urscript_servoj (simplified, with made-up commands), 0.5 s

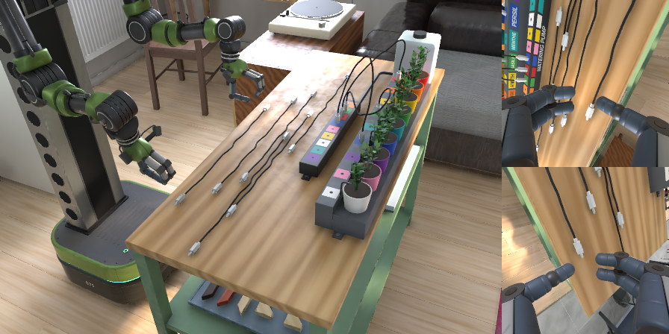R joints 13 11 91 13 -110 0, 588 -282 869, 56 9 -82, 81 -26 52, 27, tips 0 -23 129, 12 21 131, -12 21 131. L joints 1 8 94 11 -102 7, 603 193 870, 63 -9 -77, -77 -19 -61, 27, tips 0 23 129, 12 -21 131, -12 -22 130. Torso joints 677. Base. Camera 1270 -997 1627, -40 69 -61, 88 47 -6
right: servoj([0.2219, 0.1844, 1.5934, 0.2222, -1.9151, -0.0081])
right: rq_move(200)
right: set_thumb([0.000, -0.023, 0.129])
right: set_index([0.012, 0.021, 0.131])
right: set_middle([-0.012, 0.021, 0.131])
left: servoj([0.0128, 0.1433, 1.6339, 0.1941, -1.7857, 0.1221])
left: rq_move(200)
left: set_thumb([0.000, 0.023, 0.129])
left: set_index([0.012, -0.021, 0.131])
left: set_middle([-0.012, -0.022, 0.130])
set_torso([0.677])
set_base([0.000, 0.000, 0.0000])

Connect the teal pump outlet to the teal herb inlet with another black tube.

right: servoj([0.0812, 0.3507, 1.3083, -0.0424, -1.9623, -0.0821])
right: rq_move(201)
left: servoj([0.0427, 0.3535, 1.3059, -0.0316, -1.9634, -0.0525])
left: rq_move(201)
left: set_thumb([0.000, 0.022, 0.129])
left: set_index([0.012, -0.022, 0.131])
